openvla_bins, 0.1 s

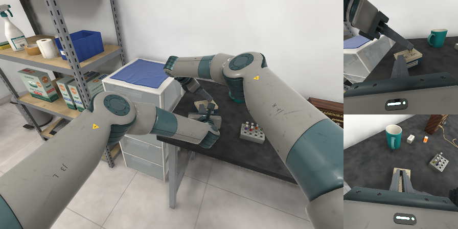R 185 -84 863, 69 44 58, 25 61 -75, 9. L 144 -35 832, 9 -41 91, 100 6 -7, 0. Camera 566, 0 -78 -63

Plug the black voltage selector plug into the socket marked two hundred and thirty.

128 130 129 128 128 128 0 128 128 128 128 128 128 0
